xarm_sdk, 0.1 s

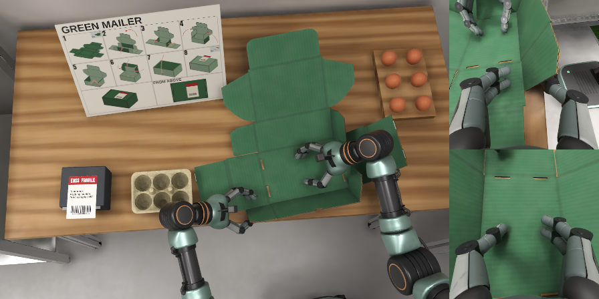R 612 -11 22, 8 61 -79, 99 0 10, 55, tips 0 -37 145, 12 35 146, -12 36 146. L 531 163 26, 0 -82 -57, -98 12 -17, 45, tips 0 32 145, 12 -30 147, -12 -30 147. Base. Camera 330 277 1322, 28 -6 -96, -20 -98 0
right.set_servo_cartesian([612.3, -11.2, 22.2, 172.8, -37.2, 94.6])
right.set_gripper_position(372)
right.move_thumb(0.0, -36.7, 144.6)
right.move_index(11.5, 35.5, 146.4)
right.move_middle(-11.5, 35.5, 146.3)
left.set_servo_cartesian([530.9, 163.4, 26.1, -163.3, -53.3, -110.3])
left.set_gripper_position(300)
left.move_thumb(0.0, 31.6, 145.4)
left.move_index(11.5, -29.9, 146.8)
left.move_middle(-11.5, -30.2, 146.5)
base.move(0.0, 0.0, 0.0)

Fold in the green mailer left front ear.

right.set_servo_cartesian([612.7, -12.7, 10.6, 171.8, -36.5, 95.1])
right.set_gripper_position(381)
right.move_thumb(0.0, -37.2, 145.5)
right.move_index(11.5, 35.8, 146.4)
right.move_middle(-11.5, 35.6, 146.4)
left.set_servo_cartesian([574.6, 149.8, 27.4, -163.2, -53.3, -110.3])
left.move_thumb(0.0, 31.1, 145.7)
left.move_index(11.5, -30.2, 146.9)
left.move_middle(-11.5, -30.5, 146.6)
base.move(0.2, -0.1, 0.0)
